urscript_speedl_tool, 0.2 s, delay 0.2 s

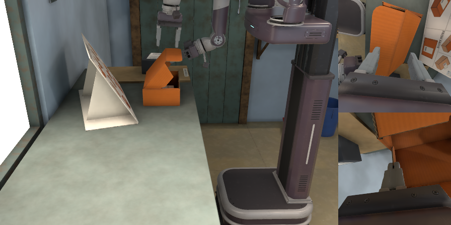R 8 439 1513, -91 42 1, -2 -2 -100, 2. L -10 337 1396, -11 99 0, -99 -11 -6, 66. Base. Camera 574, 0 42 91, 100 1 0

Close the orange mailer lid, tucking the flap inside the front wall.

speedl(in_tool([0.000, 0.001, -0.002, 0.00, 0.00, 0.00]), a=5) # right
rq_move(255) # right
speedl(in_tool([-0.002, 0.000, 0.003, 0.01, 0.01, 0.01]), a=5) # left
rq_move(77) # left
set_base([0.000, 0.000, 0.00])
